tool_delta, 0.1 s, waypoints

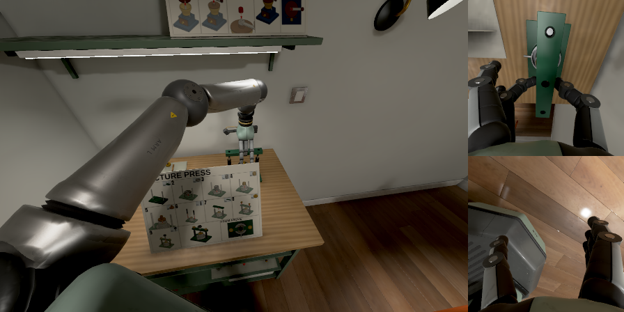R 332 1123 -195, 15 99 4, 69 -7 -72, 126, tips 0 -75 145, 23 74 147, 0 74 147, -23 74 147. L 48 474 589, 0 100 -1, -10 1 100, 23, tips 0 20 144, 23 -78 145, 0 -20 146, -23 -79 145. Base. Head 20 41. Camera 1498, 0 65 76, 100 0 0

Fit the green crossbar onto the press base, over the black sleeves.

R499500499500500500500t500500500i500500500m500500500r500500500 L500500507499500499486t500472487i500500500m500542475r500500500 B500500500
